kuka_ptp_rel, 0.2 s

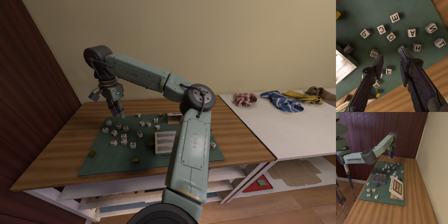R joints 29 107 -71 94 -70 106 -69, 683 174 178, 0 0 -100, 65 76 0, 31. Torso joints 592. Base. Camera 242 -10 514, 78 -9 -62, -11 -99 0

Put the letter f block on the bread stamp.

PTP_REL {A1 1.20, A2 0.00, A3 -1.74, A4 0.06, A5 -0.32, A6 -1.64, A7 8.74}
